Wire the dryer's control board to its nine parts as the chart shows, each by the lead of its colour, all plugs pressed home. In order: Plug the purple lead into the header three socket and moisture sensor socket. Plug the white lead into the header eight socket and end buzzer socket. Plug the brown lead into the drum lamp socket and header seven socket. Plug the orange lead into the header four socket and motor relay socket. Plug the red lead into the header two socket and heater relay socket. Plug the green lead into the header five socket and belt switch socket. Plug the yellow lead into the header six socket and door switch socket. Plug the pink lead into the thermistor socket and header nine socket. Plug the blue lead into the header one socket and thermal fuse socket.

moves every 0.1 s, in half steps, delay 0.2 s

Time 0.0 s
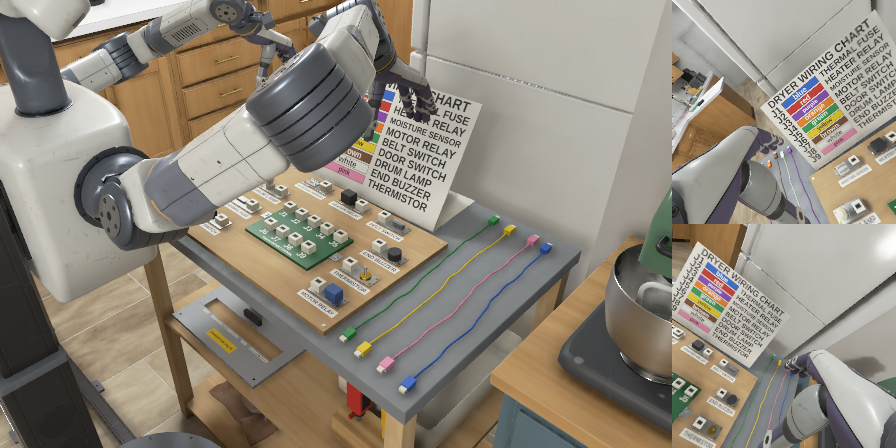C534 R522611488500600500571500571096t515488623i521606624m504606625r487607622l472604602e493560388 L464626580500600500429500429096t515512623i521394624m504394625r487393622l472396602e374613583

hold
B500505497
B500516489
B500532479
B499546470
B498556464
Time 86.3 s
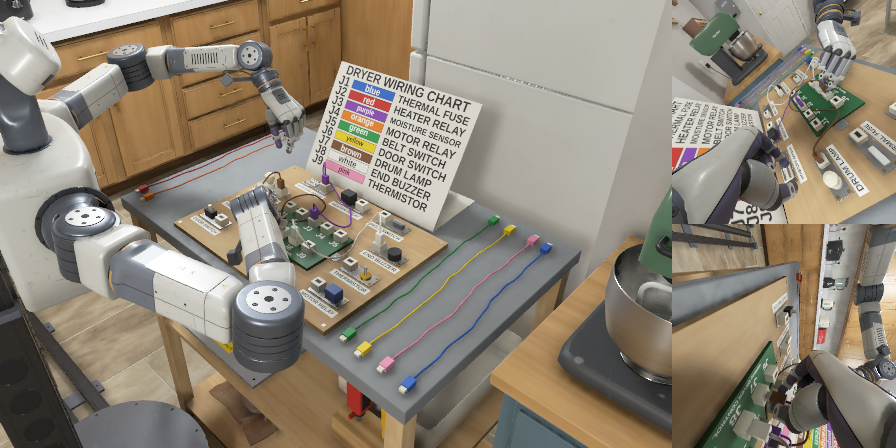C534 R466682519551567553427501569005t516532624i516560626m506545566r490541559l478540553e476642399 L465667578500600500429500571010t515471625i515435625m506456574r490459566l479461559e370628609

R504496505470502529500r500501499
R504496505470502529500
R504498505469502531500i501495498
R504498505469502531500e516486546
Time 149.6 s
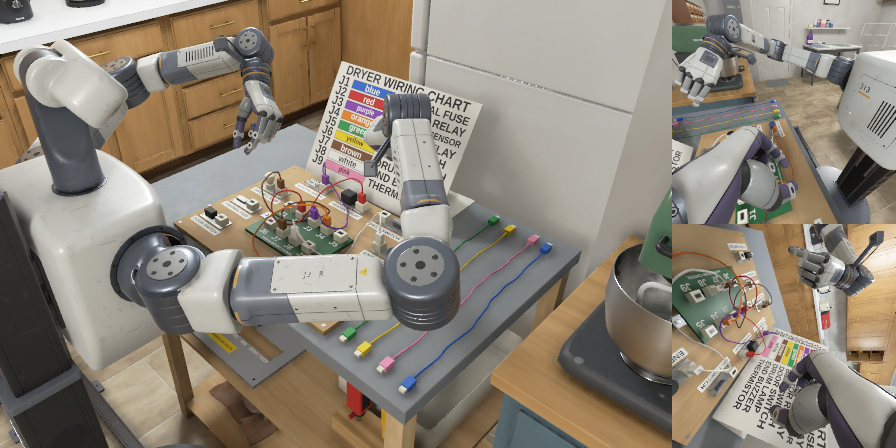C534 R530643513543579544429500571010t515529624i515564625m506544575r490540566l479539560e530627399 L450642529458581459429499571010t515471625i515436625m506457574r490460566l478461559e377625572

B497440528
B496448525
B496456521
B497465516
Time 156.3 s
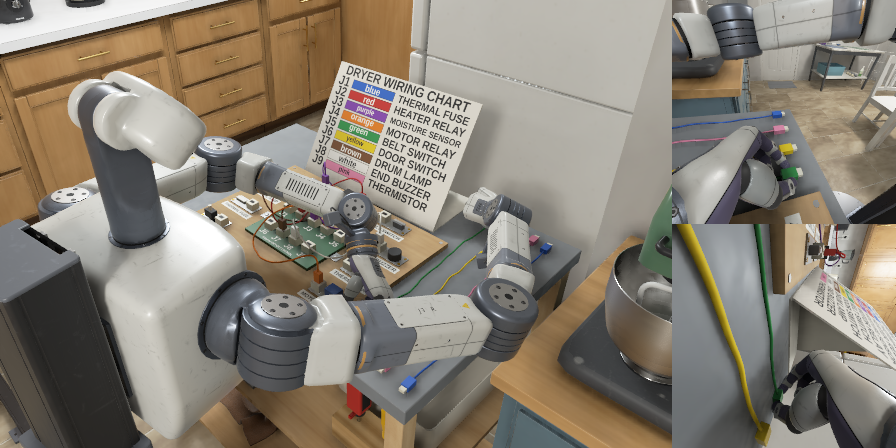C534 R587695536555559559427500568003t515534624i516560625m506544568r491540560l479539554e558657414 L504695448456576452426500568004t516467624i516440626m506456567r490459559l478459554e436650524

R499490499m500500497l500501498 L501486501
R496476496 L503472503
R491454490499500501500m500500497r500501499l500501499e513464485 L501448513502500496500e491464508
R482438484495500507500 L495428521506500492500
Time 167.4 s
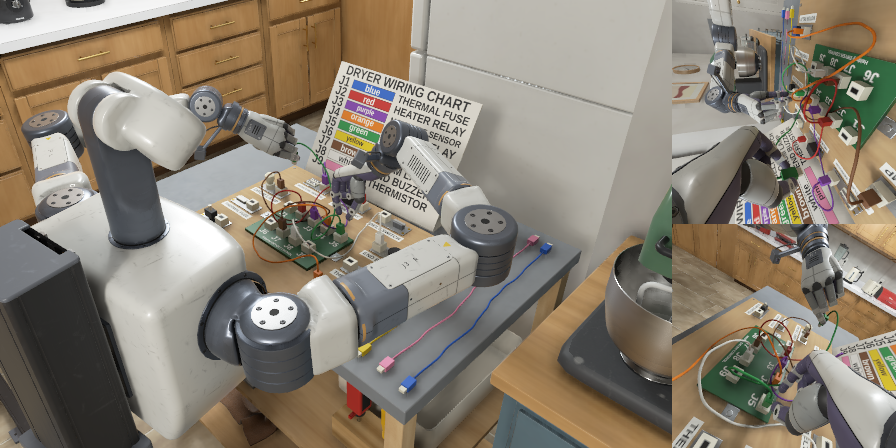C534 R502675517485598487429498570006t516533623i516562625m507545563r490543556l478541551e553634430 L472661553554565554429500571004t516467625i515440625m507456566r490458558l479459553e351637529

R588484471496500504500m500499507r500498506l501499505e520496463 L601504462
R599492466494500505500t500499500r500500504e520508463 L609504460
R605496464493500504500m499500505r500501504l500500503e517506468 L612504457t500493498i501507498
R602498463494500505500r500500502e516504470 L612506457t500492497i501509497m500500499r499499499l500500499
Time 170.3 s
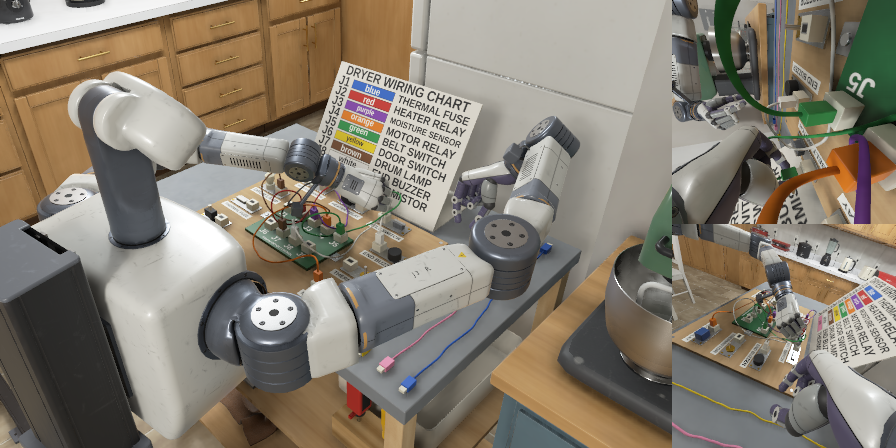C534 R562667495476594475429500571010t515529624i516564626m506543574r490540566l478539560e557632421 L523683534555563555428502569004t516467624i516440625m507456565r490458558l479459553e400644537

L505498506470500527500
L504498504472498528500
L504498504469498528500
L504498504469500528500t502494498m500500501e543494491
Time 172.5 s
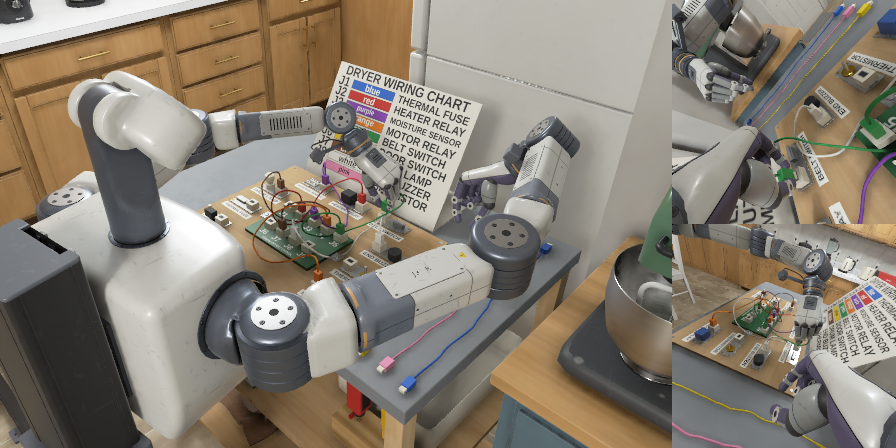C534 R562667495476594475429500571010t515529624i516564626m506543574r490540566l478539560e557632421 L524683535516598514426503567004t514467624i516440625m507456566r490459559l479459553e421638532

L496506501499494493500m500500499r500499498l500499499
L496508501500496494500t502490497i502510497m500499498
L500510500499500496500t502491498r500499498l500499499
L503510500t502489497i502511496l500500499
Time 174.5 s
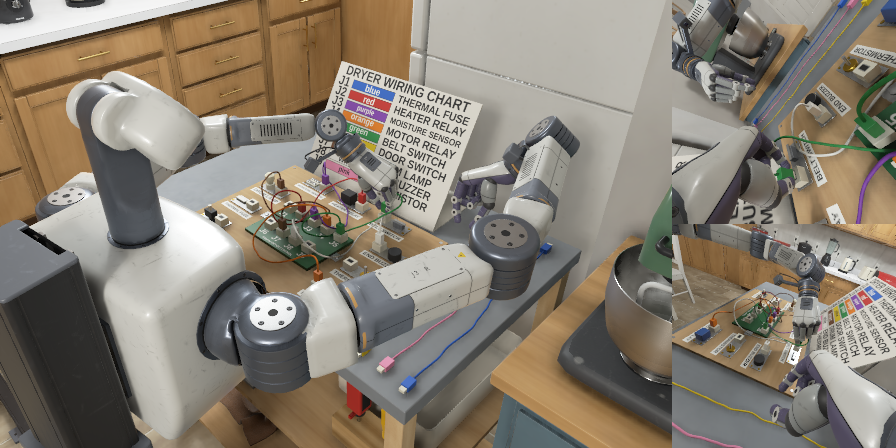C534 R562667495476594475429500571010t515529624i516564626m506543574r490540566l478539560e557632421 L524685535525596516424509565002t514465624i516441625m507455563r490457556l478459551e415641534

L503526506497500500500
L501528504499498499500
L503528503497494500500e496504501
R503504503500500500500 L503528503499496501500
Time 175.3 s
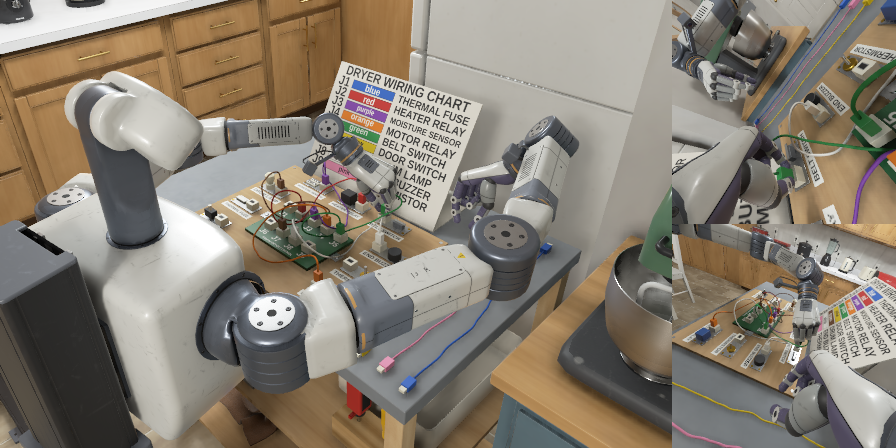C534 R561667495476594476429500571010t515529624i516564626m506543574r490540566l478539560e558632421 L523686535527595514425512565002t514464623i516441625m507455563r490457556l478459551e414642534

L504520504
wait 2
L503514503503500506500t504477491i504524490m500500502r500501501l501500501
L504510502504500510500t502493498i501508497m500501507r500502506l501502503
L504504502504498513500t501505501i499496500m500501506r500502508l501502507
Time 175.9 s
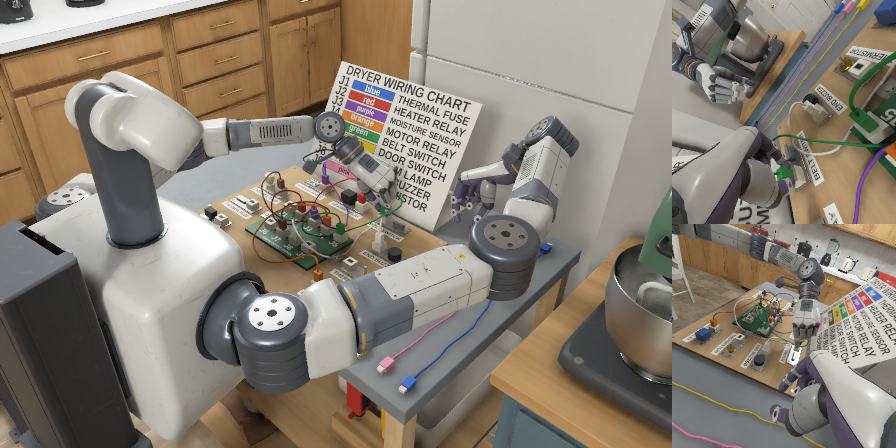C534 R561667495476594476429500571010t515529624i516564626m506543574r490540566l478539560e558632421 L523686535527595513426512567002t514465624i516441625m507455563r490457556l478459551e415643534

L503500500504498513500t501507501i499495500m499501508r500501504
L503500500i499495500r500500502
Lr500500502l500500502
Lt500501500i500499500m500500502r500501503
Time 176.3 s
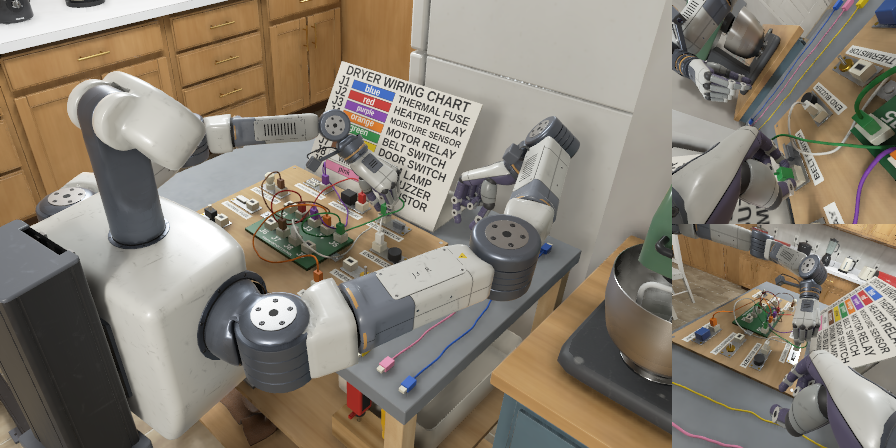C534 R562667495476594475429500571010t515529624i516564626m506543574r490540566l478539560e558632421 L524686535520597516425505566007t515468624i515437625m507456570r490459563l479461557e418640533

Lr500500502l500500501
Lr500500501
hold
hold
R501498501503500497500 L499488499
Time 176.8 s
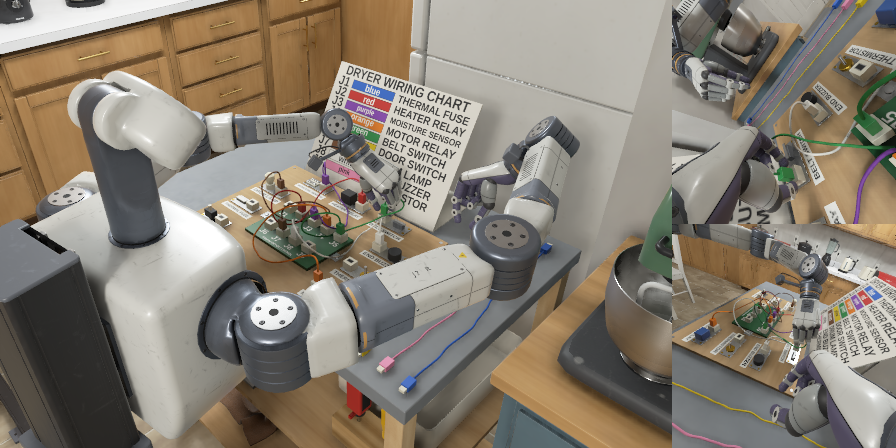C534 R562667495476594475429500571010t515529624i516564626m506543574r490540566l478539560e558632421 L524686535519597516425504566011t515472625i515435625m506457574r490459566l478461559e418639533

R506496503504500496500 L496472496499500501500
R508492506510498491500 L495446491
R511492509513498488500 L495424488497500503500e501456499
R514494512519498482500 L504406483493500507500e519446491
R518500514522500480500 L512402475488502511500e538446482
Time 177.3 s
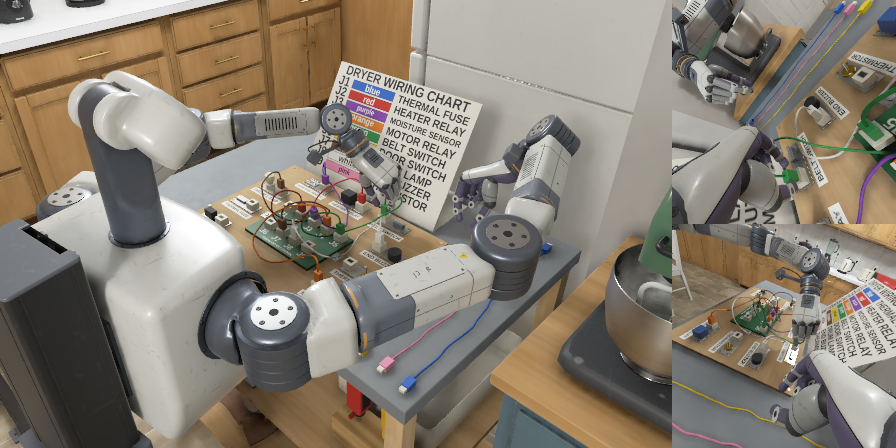C534 R563667496479595478429500571010t515529624i516564626m506543574r490540566l478539560e558632420 L523681534518597516425504566011t515472625i515435625m506457574r490459566l478461559e418637533

R522506515525500477500 L519410461485502516500
R522512518525498477500 L515430448481502520500
R522514521525498477500 L503456429479502522500
R519516521525498477500 L488480416478502523500
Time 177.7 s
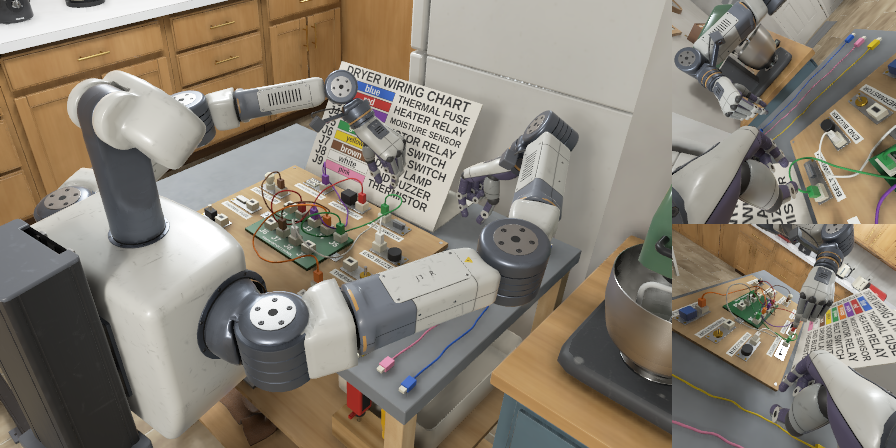C534 R566666499491599492429500570010t515529624i516564626m506543574r490540566l478539560e560631415 L524663529513599509425503566011t515472625i515435625m506457574r490459566l478461559e423627531

R519518521525500477500 L477498401478502523500e504496496
R520518519525500477500 L472506395478502523500e501496499
R520516519525498477500 L471512391478502523500e500502500
R520518519525498477500 L469512392476502522500e501512501
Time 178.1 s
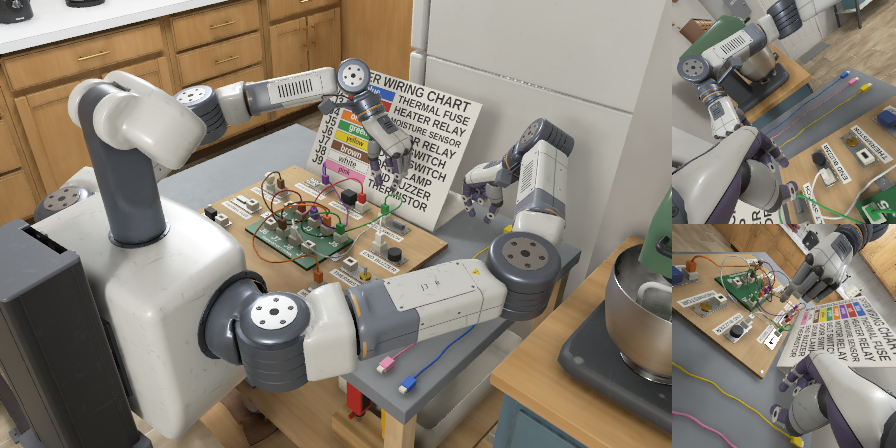C534 R571669504507599508428499569010t516529624i516564626m506543574r490540566l478539560e562633410 L522657513498600495426502567011t515472625i515435625m506457574r490459566l478461559e428624528

R519518521525498477500 L469514392476502522500e506514500
R522518521525500477500 L471512394476502522500e509512498
R522518521525498477500 L471512391476502522500e513516496
R522520518525498477500 L470512390475502523500e514518495
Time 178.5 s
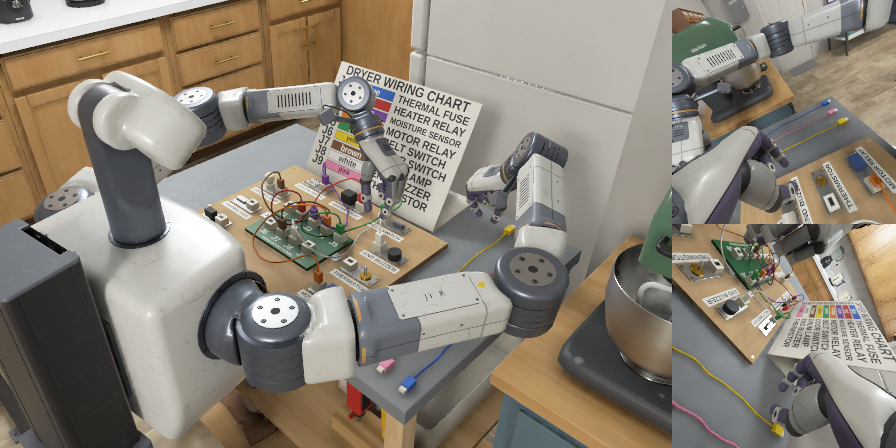C534 R576673508522594524427499568010t516529624i516564626m506543574r490540566l478539560e563636405 L516660492483596480427501568011t515472625i515435625m506457574r490459566l478461559e429625528

R520518519525498477500 L469512392476502524500e516520494
R519520521525498477500 L471514394478502523500e517522492
R522518521524500476500 L473518400479502519500e522528491
R522522521524500476500 L479526403481502518500e525532488
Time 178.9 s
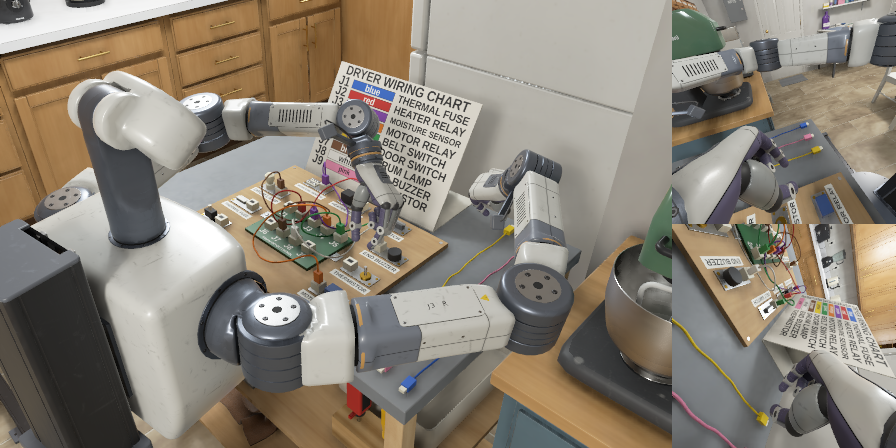C534 R580676513535585540426499567010t516529624i516564626m506543574r490540566l478539560e564640401 L510662470468588466427500569011t515472625i515435625m506457574r490459566l478461559e431628527

R523522522524498478500 L489542420485502513500e528534486
R523526522522498480500e499520496 L501556436490502509500e528536483
R529530525518500484500e497528511 L513570452e528540480
R530534530513500488500e492532521 L522578461e529542481
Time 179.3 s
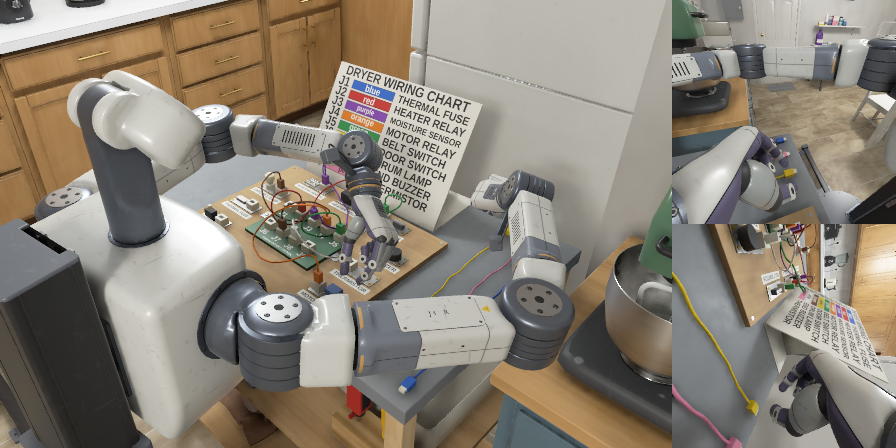C534 R585679518547571552426500567010t516529624i516564626m506543574r490540566l478539560e564645399 L505666451457579456429500570011t515472625i515435625m506457574r490459566l478461559e436634525

R528538531507498493500 L523580466
R527534530 L520572471
R519526521501500499500 L515554478
R514516512 L509534486
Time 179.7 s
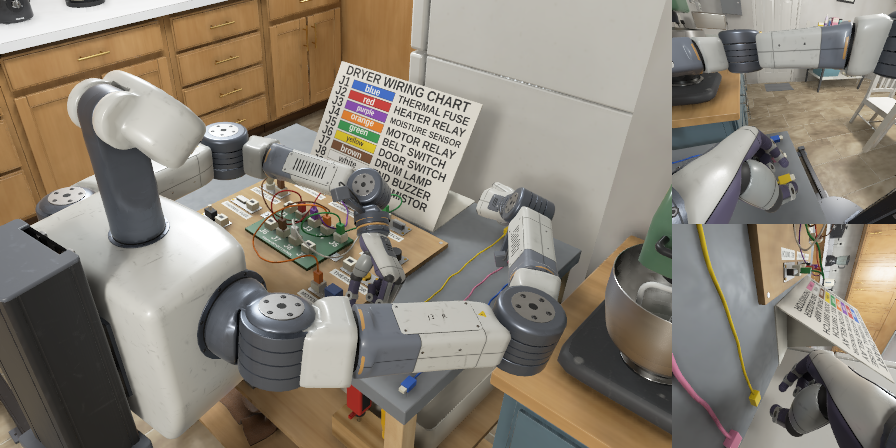C534 R591685523553561559425501566010t516529624i516564626m506543574r490540566l478539560e563650402 L508680442455577455429500570011t515472625i515435625m506457574r490459566l478461559e442642520

R507506505 L505516493
hold
hold
hold
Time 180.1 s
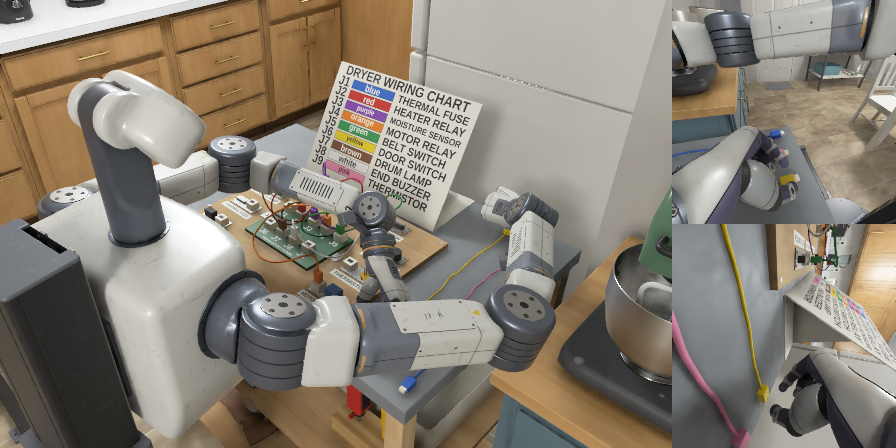C534 R594689526553560559425501566010t516529624i516564626m506543574r490540566l478539560e561653407 L510688439455577455429500570011t515472625i515435625m506457574r490459566l478461559e444647518

R500506500500502500500 L500504500500498500500
R500510503500504500500 L500512500
R500518503501506501500 L500520500500496503500
R500520503503508500500 L501524501
R500522500 L501522501499498501500e501506499
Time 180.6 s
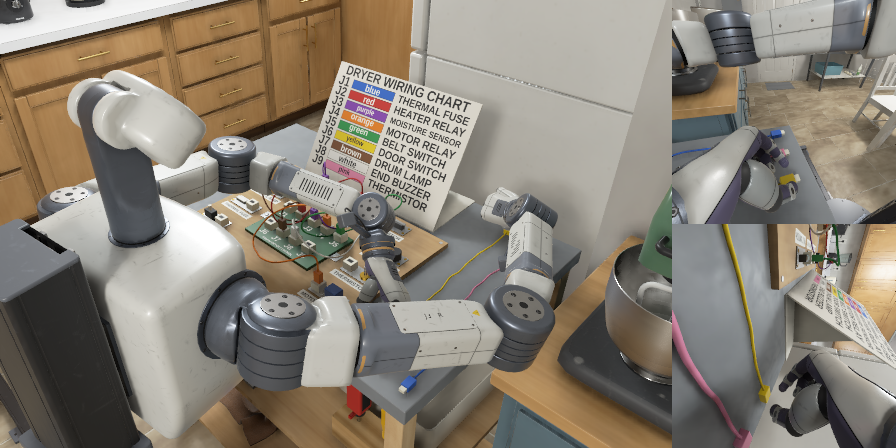C534 R594690526554560559426501567010t516529624i516564626m506543574r490540566l478539560e561654407 L510689439456577454428500570011t515472625i515435625m506457574r490459566l478461559e444647518

R500518500 L500518500e501506499
R499514499 L500512500
R499510501 L500510500
hold
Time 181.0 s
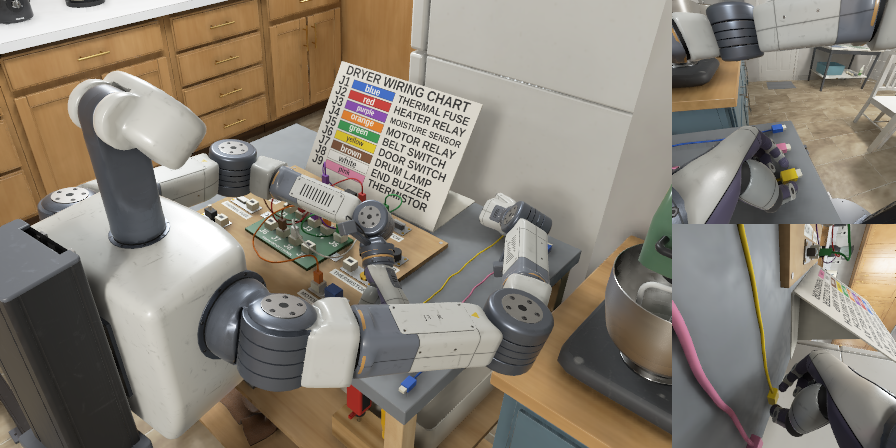C534 R594694527556560558428500570010t516529624i516564626m506543574r490540566l478539560e561655407 L511693439456576453427500569011t515472625i515435625m506457574r490459566l478461559e444649518

R500502500
hold
hold
hold
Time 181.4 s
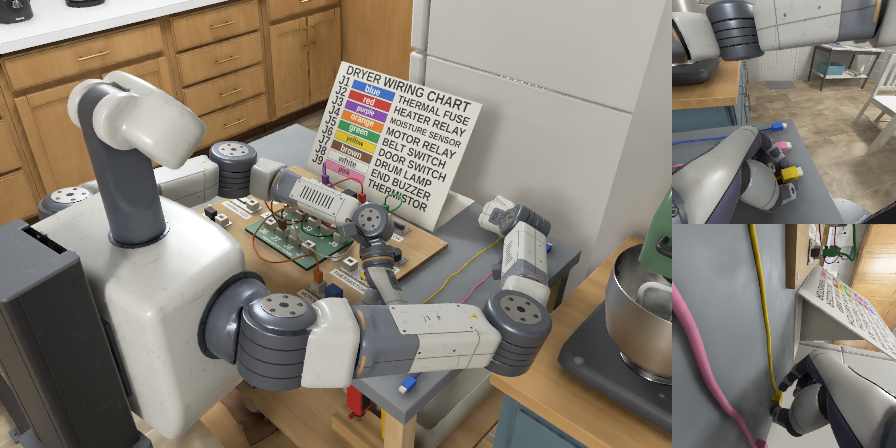C534 R594695527556560558428500570010t516529624i516564626m506543574r490540566l478539560e561656407 L511695439456576453427500569011t515471624i515435625m506457574r490459566l478461559e444650518

Rt499504500i500494500 Lt499495500i500504500
L499500499
Rt499504500i500493499 Lt499494500i500505500
Rt501500500i500497499 L500500500t499494500i500505500
Rt501505499i501493498m500500499l500500499 Lt499499500i500503500
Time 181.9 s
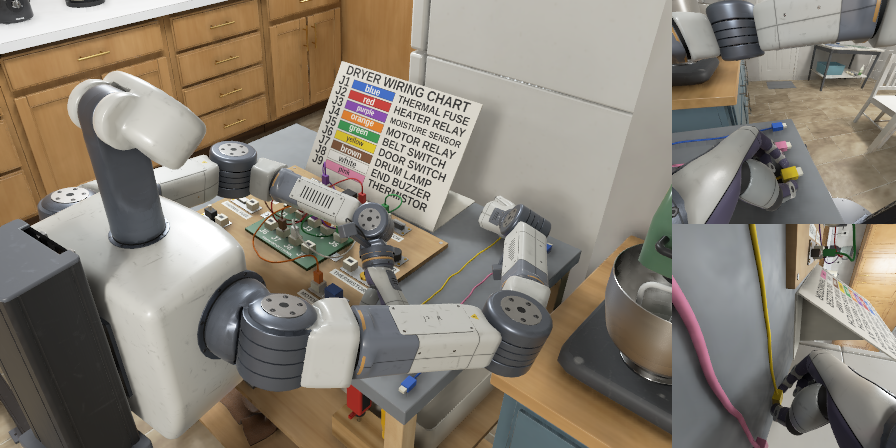C534 R594695527556560558428500570005t515532624i516561626m506543574r490540566l478539560e561656407 L510695439456577453427500569007t516469625i515437625m506457574r490459566l478461559e444650518

Rt502511497i502489497m500500497r500500497l501500497 Lt500495498i501505498
Rt501514496i502487496 Lt500491497i501509497m500500497r500500497l500500498
Rm500500497r500500497 Lt500493498i501505498l501500497
Rt501514495i502487495m500500497r500500497l501500498 Lm500500497r500500497
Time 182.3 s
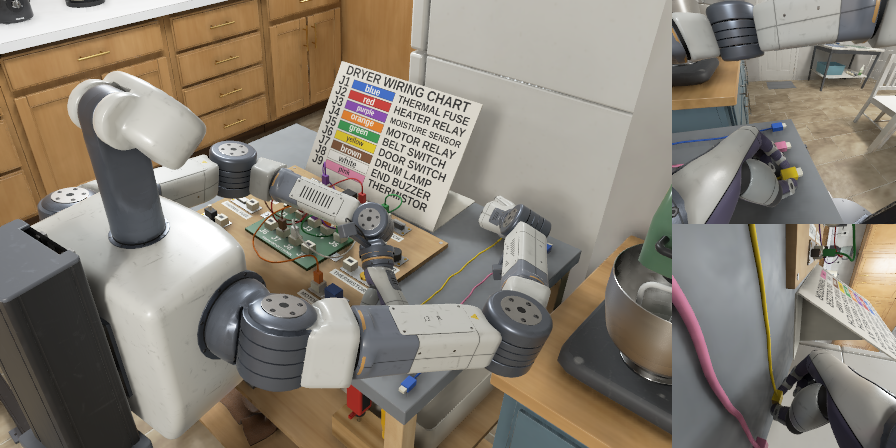C534 R594695527556560558428500570004t515532625i516558626m506543573r490540565l479539559e561656407 L510694439456577453427500569004t515467625i515439626m506457574r490459566l478461559e444650518

Rt501514496m500500497l500500498 Lm500500497r500500497l501499498
Rm500500497r500500497l500500498 Lm500500497r500500497l500500498
Rt501513496m500500497r500500497l500500498
Lt500494498m500500497r500499498l500499498
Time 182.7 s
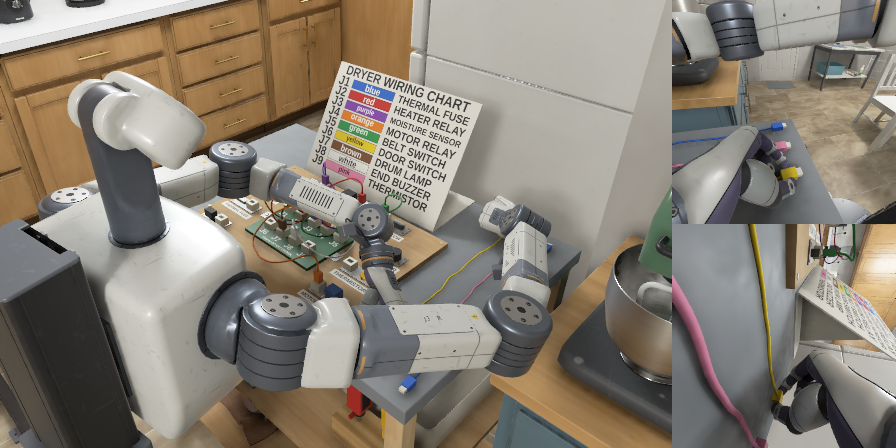C534 R594695527556560558428500570003t515532624i516558626m506544569r490540561l479539556e561656407 L510694439456577453427500569004t516467625i516440625m506456571r490459562l479460556e444650518

Rm500500497r500501498l500501498
hold
R500498500i502487496m500500497r499501498l500501498 L500498500
R499488499 L501488501
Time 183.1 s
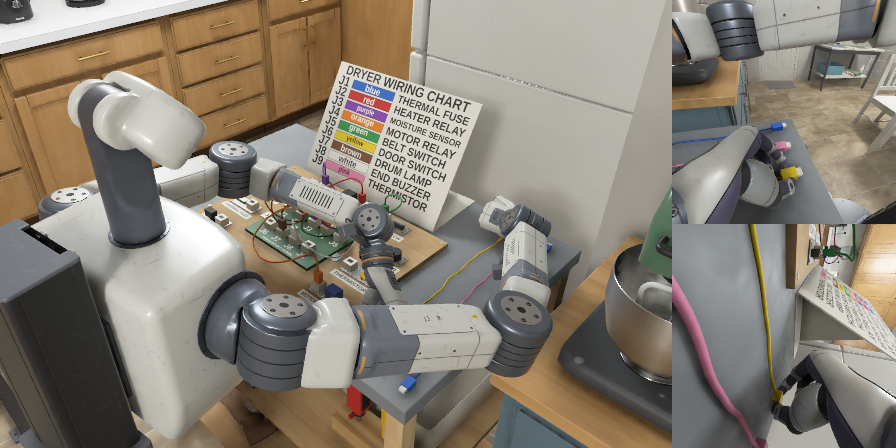C534 R594695527556560558428500570004t515532624i516558625m506544566r491540559l479540553e561656407 L510695439456577453427500569004t515466624i516439625m506456567r490459559l479459554e444650518

R496476496499500501500 L503472503
R488454490497500503500t501514496m500501499r500502499l500501499e511462485 L501448510501500499500
R478438482496500504500 L496430520506500495500
R465422470490500509500 L484416536512500489500e475432526
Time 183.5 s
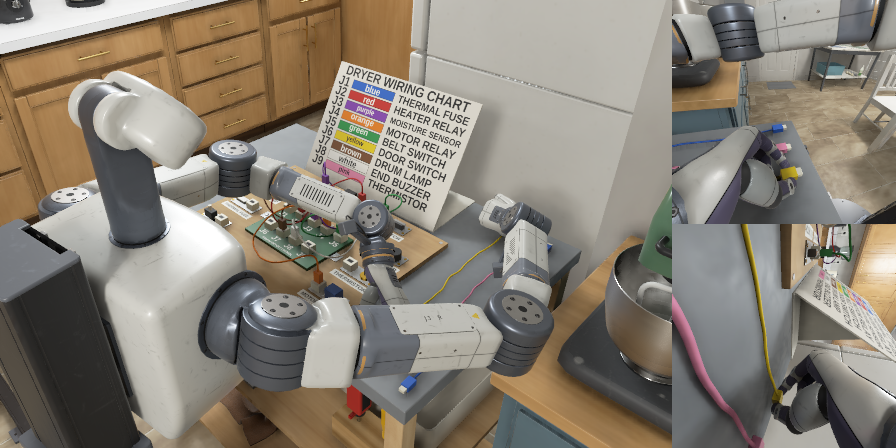C534 R594693526556560557428500570004t515532624i516558626m506544563r490541557l478541552e561655406 L511692439456576453427500569004t515466624i516439625m506456567r490459559l479459554e444649518

R448422458484500515500 L472410547516500485500
R434424449478500520500 L462408556519500482500
R426430443476500524500 L456414559522500480500t501493498i501507498m500499499r499499499l500500499e435422535
R425432441475500526500 L455418563524502478500t501492498i501508498m500499498r499499498e431426531
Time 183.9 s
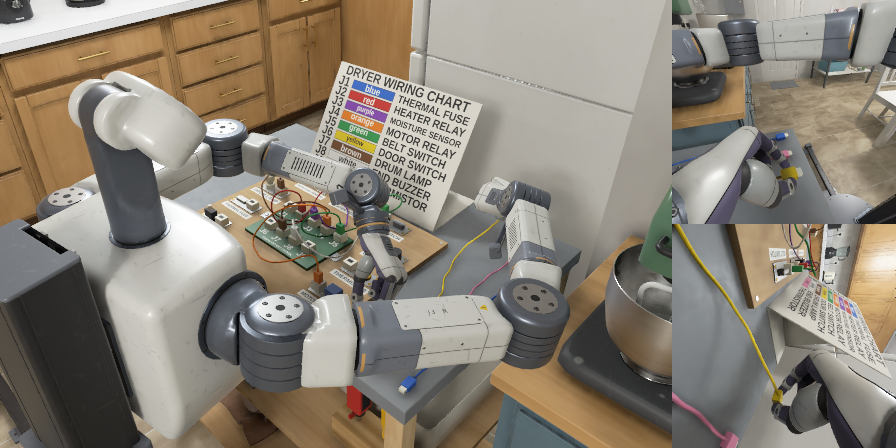C534 R587680521552566554428500570004t514533624i516558626m506545563r490542556l478542551e564644400 L509677445461582458427500568004t515466624i516439625m506456567r490459559l479459554e439637522

R423432440475500526500 L453424564524502478500t501491497i501509497m500499497l500500498e425436528
R422434444473500527500 L447440570521502478500t501490497i501510497r500499498l500499498e417452527
R419438450473500527500 L440458577521500478500t502488496i502511496m500500498e404462528
R412452469472500526500 L435480583524500478500i502512496e395478528
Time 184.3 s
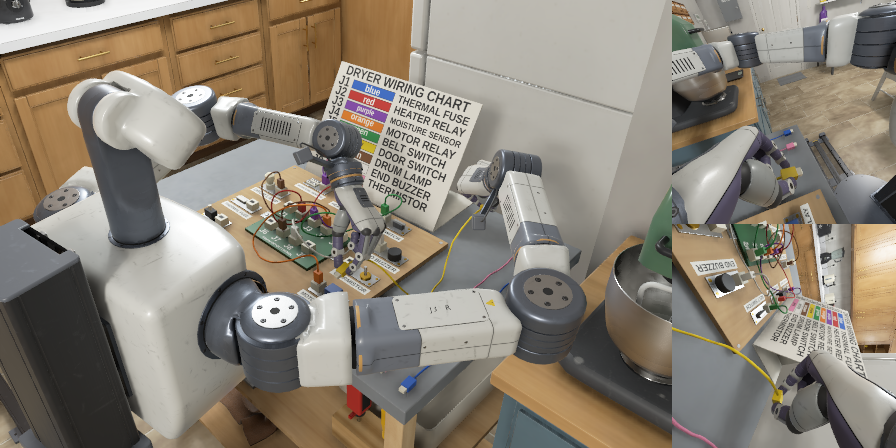C534 R572667509541581542429500570004t514533624i516558626m506545563r490542556l478542551e565635394 L500662458473592472427500569004t515466624i516439625m506455565r490458558l478459553e426623529

R404468487472500526500 L431492590525500477500r500500499e390494525
R395486512473500527500 L429502592524502478500e386504520
R390498528473500527500 L429504595524502478500e380510514
R386506539475500526500 L429504595524502478500e381514506
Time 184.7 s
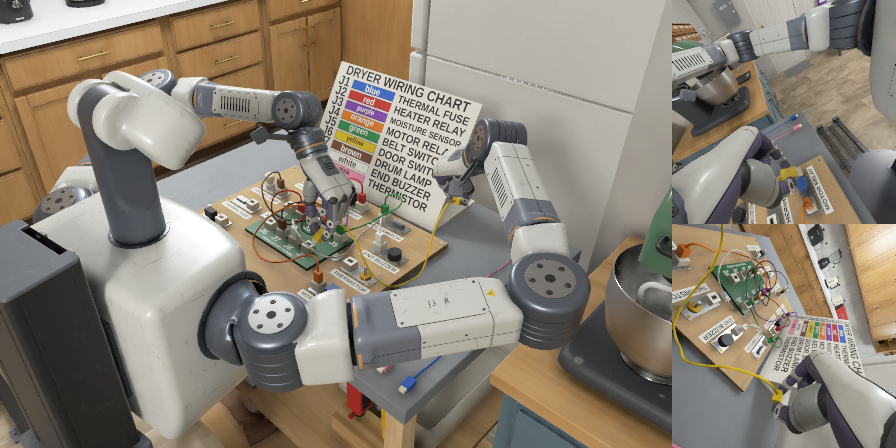C534 R555657502526593526429500570004t514533624i516558626m506545563r490542556l478542551e564628395 L489656474488598487427501569003t516466624i516440625m507455563r490457556l478458551e406618534

R388508540475500526500 L429502592524500478500e380520499
R388508540475500526500t503513496r500501500 L429502592525500477500e380524490
R386508539475500526500e468492584 L429504592525500477500e382528483
R386510539475500526500e465496583 L429504592524502478500e384528474
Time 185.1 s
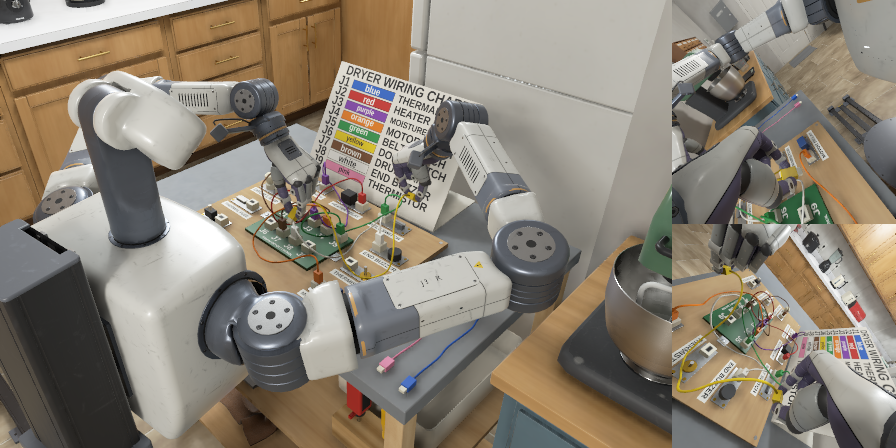C534 R533658507509599510429500571004t514533624i516558626m506545563r490542556l478542551e561625409 L476657493504600502428501569003t516466624i516440625m507455563r490457556l478458551e382621536

R386510539475500526500e459500586 L428504593524502478500
R386510539475500526500e455508584 L429506592524500478500
R389508539475500526500e451514583 L429506592524500478500t500492498i501508498
R389510539476500524500e447520581 L429506592524500478500t500496499i501505499
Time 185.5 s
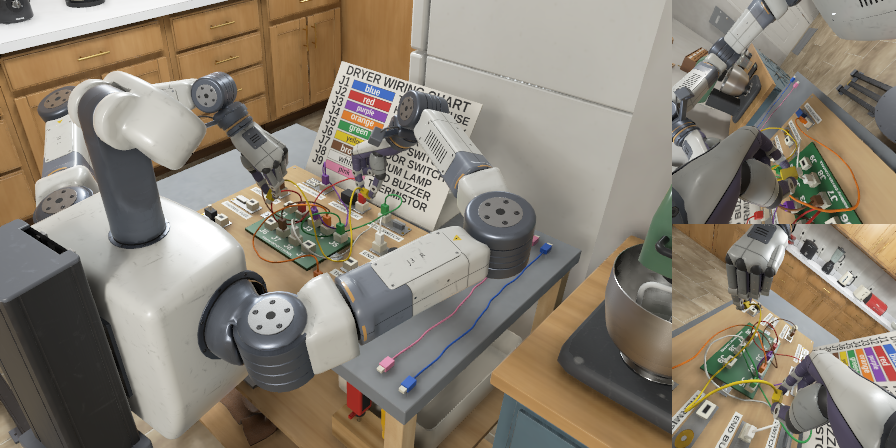C534 R510660514492599492429500571004t515533624i516558626m506545563r490543556l478542551e554624425 L462658511519596518428501570003t516466624i516440625m507455563r490457556l478458551e359627531

R386512539475500526500e441520578 L428504593525500477500m500500501r500500501l501501501
R386512539475500526500e436522575 L429506592525500477500m500500502r500500502l501501502
R391514538476500524500e433524569 L429506592525500477500
R397520535478500523500 L431506593525500477500
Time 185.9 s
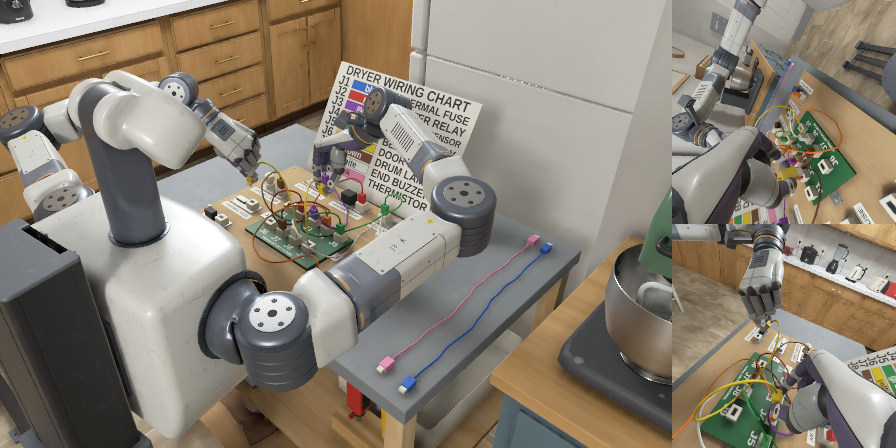C534 R488662521476594476429500571004t515533624i516558626m506545563r490543556l478542551e544627441 L449658530533588533429501570004t516466624i516439626m507455563r490457556l478458551e340633521

R407530531481500520500 L431506593524500478500
R431546522485502516500 L434506588522500480500
R457562515491502511500 L441506578521500481500
R481566506 L458504558518500487500
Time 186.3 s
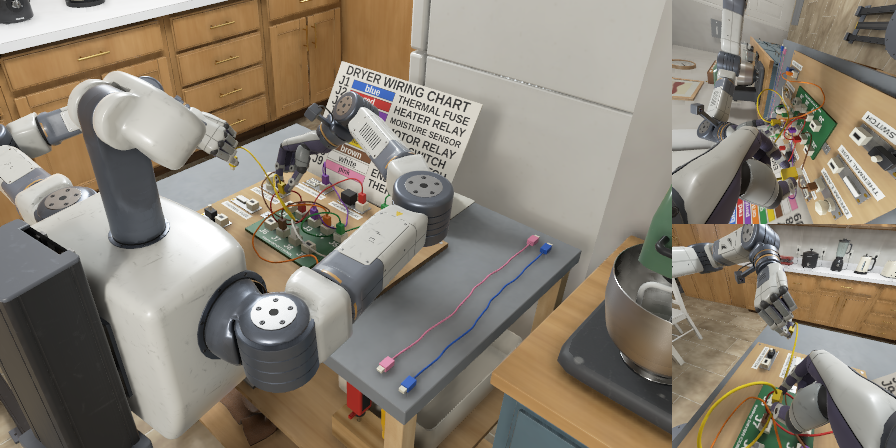C534 R467665527462584461429500570004t515533624i516558626m506545563r490543556l478542551e531633454 L436659548546576547429500570004t516466624i516439626m507455565r490457558l479459553e327636510

R496558501e496528504 L474504537512500492500
R501542499 L486502518
R501524499t501514496i503485495 L494502505501500499500
R500512500
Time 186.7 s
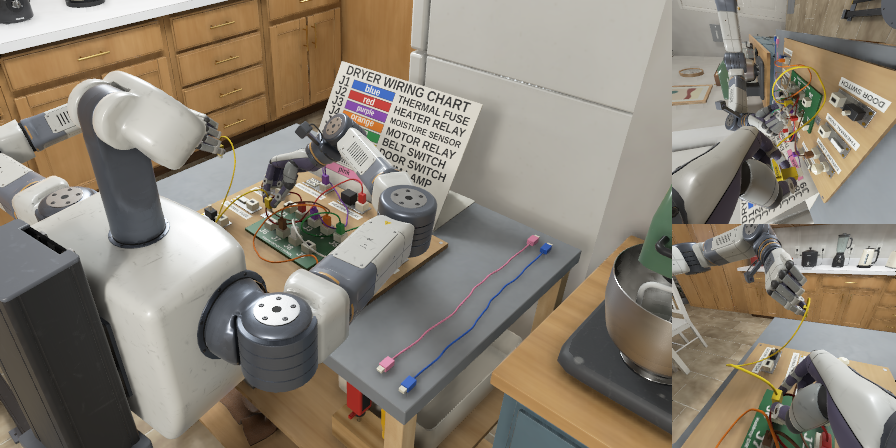C534 R461676529457580458429500571004t515533624i516558626m506545563r490543556l478542551e527641457 L427659561553565554429500570004t516466624i516439626m507455565r490457558l479459553e323637505

L500500500
hold
hold
hold
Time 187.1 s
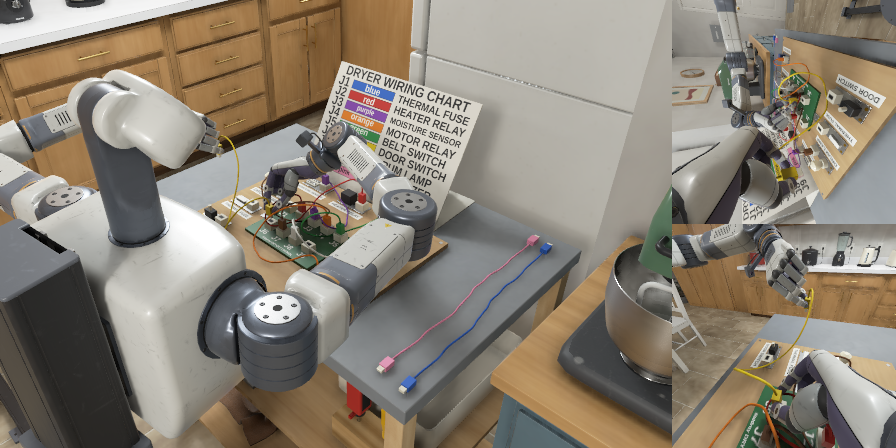C534 R461680529457580458430499571004t515533624i517558626m506545563r490543556l478542551e527643457 L426660562554564555429500570004t516466624i516439626m507455565r490457558l479459553e322637504

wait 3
R500504500497506500500
R500508500497512500500
R500510500497510500500
R500510500
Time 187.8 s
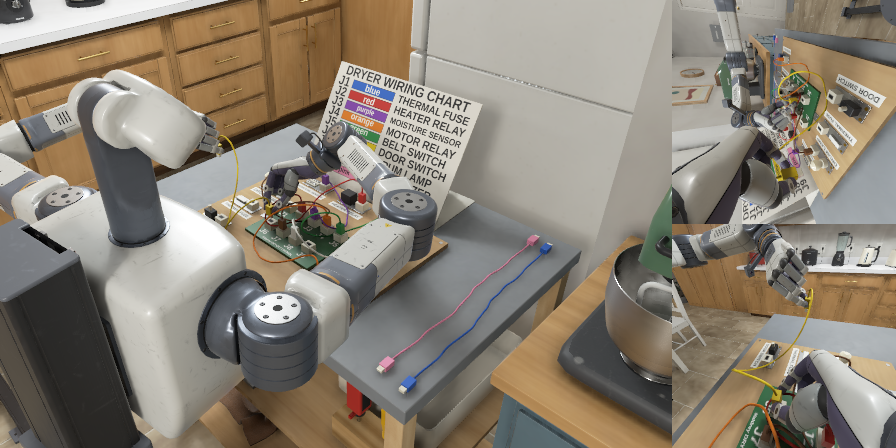C534 R461680529457580459430500572004t515533624i517558626m506545563r490543556l478542551e527643456 L426660562554564555429500570004t516466624i516439626m507455565r490457558l479459553e322637504

R501508501
R500508500503500500500 L500500500
R499504499510500493500
R497502497518500484500
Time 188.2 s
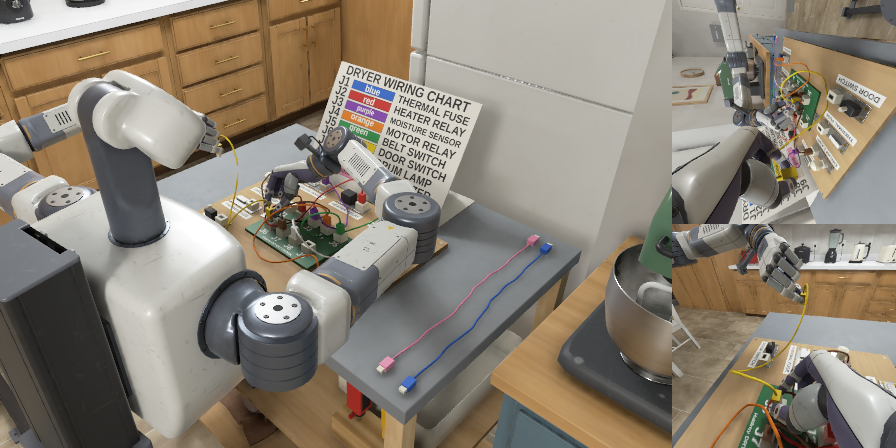C534 R461682529455580459434501575004t515533624i517558626m506545563r490543556l478542551e528644456 L426660562554564555429500570004t516466624i516439626m507455565r490457558l479459553e322637504

R497498497522500477500
R497498497522498477500e516462491
R497498497522498477500
R497500497522500477500
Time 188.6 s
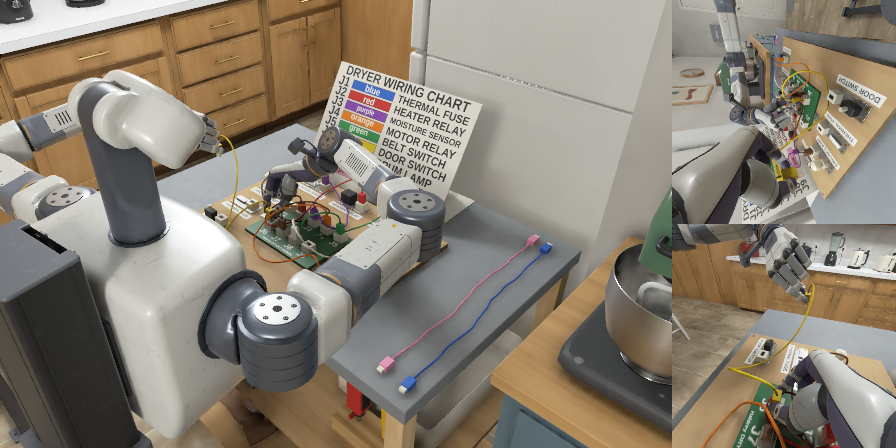C534 R461682529463587468434499575004t515533624i517558626m506545563r490543556l478542551e531641454 L426659562554564555429500570004t516466624i516439626m507455565r490457558l479459553e322637504

R497500497522500477500
R499500496521500478500
R499500499513500485500
hold
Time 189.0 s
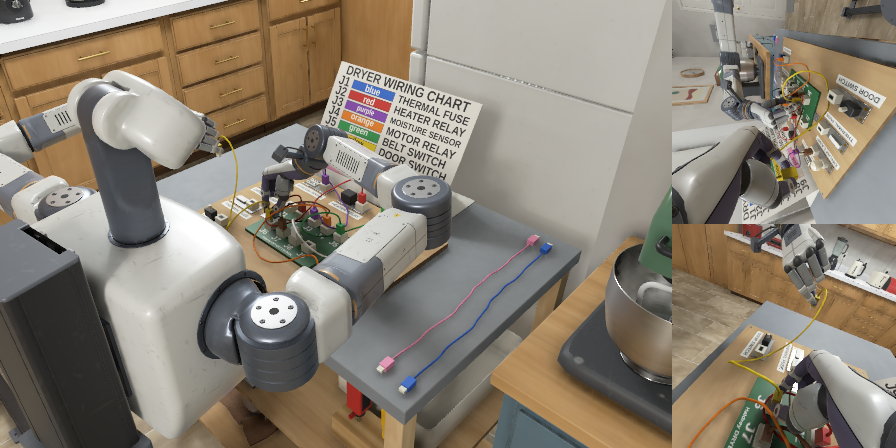C534 R460682529477596481433498574004t515533624i517558626m506545563r490543556l478542551e533633452 L426659562554564555429500570004t516466624i516439626m507455565r490457558l479459553e322637504

hold
hold
R503502500499502501500t501518494i502481492
R503504500500504503500t501520494i502480492
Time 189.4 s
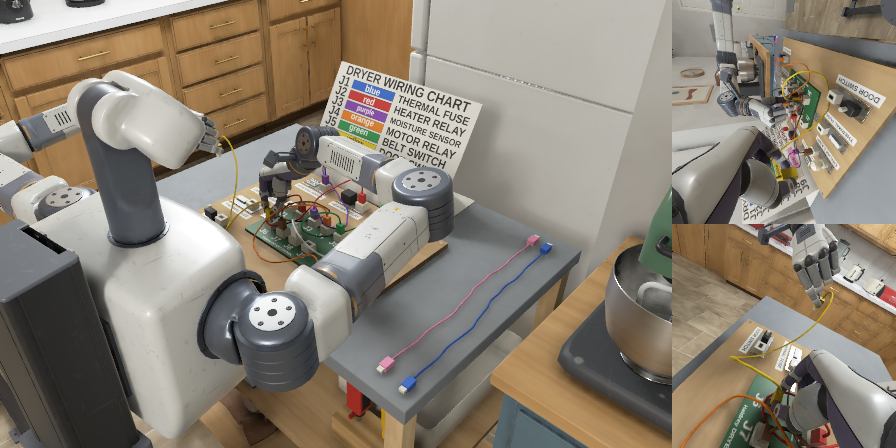C534 R460682529483598487433498574004t515533624i517558626m506545563r490543556l478542551e533630452 L426659562554564555429500570004t516466624i516439626m507455565r490457558l479459553e322637504

R504506499
R503508497501502501500t502520493i503480492
R503510500501502501500
R500512503
